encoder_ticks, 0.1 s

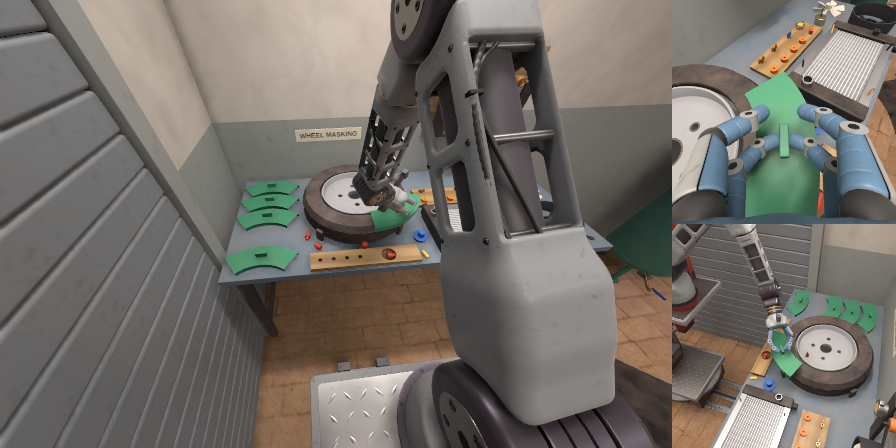R joints -5 42 120 -104 43 -113, 802 -117 171, 44 -62 -65, -82 -57 0, 30, tips 18 -23 147, 18 23 147, -18 11 144, -18 -11 144. Torso joints 509. Base. Camera 236 181 681, 69 -8 -72, -11 -99 0
1993,2524,3416,861,2536,765,30,18,-23,147,18,23,147,-18,11,144,-18,-11,144,509,0,0,2048

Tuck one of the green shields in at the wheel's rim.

1983,2533,3398,880,2537,752,30,18,-23,147,18,23,147,-18,-13,131,-18,12,130,509,0,0,2048
